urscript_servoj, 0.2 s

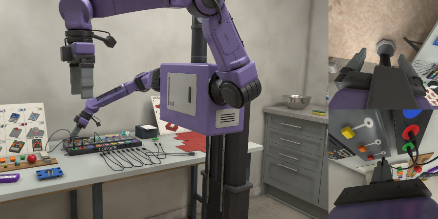R joints 98 104 55 71 -52 -39 -31, 370 -753 86, 54 -13 -84, 14 99 -6, 5. L joints 156 0 15 79 22 -93 43, 537 151 428, 0 0 -100, 0 -100 0, 94. Torso joints 833. Base. Camera 722 899 503, -49 -85 -16, -87 50 1
servoj([1.7057, 1.8214, 0.9672, 1.2466, -0.9107, -0.6846, -0.5357]) # right
rq_move(242) # right
servoj([2.7207, -0.0067, 0.2659, 1.3808, 0.3777, -1.6158, 0.7511]) # left
rq_move(0) # left
set_torso([0.833])
set_base([0.000, 0.000, 0.0000])

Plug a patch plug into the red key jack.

servoj([1.7197, 1.7996, 0.9155, 1.2233, -0.8688, -0.6569, -0.5763]) # right
rq_move(254) # right
servoj([2.7187, -0.0076, 0.2660, 1.3783, 0.3782, -1.6171, 0.7517]) # left
set_base([0.000, 0.000, 0.0001])
